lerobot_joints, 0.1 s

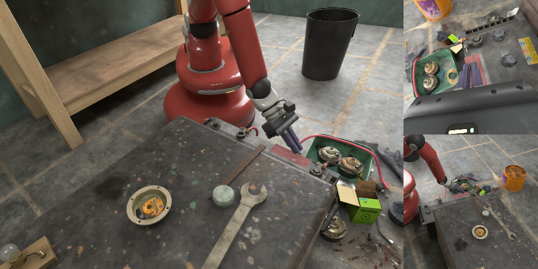R joints -4 48 18 122 -11 -30 -16, 564 236 258, 55 44 -71, 63 -78 0, 6. Torso joints 73. Camera 1099 -43 818, -76 -1 -65, 7 99 -10
{"j1.pos": -4.1, "j2.pos": 47.6, "j3.pos": 18.3, "j4.pos": 122.4, "j5.pos": -10.8, "j6.pos": -30.3, "j7.pos": -16.0, "grip.pos": 6, "t1.pos": 73.3}

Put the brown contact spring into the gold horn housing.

{"j1.pos": -0.6, "j2.pos": 40.7, "j3.pos": 21.1, "j4.pos": 123.5, "j5.pos": -12.7, "j6.pos": -24.2, "j7.pos": -13.6, "grip.pos": 6, "t1.pos": 73.3}
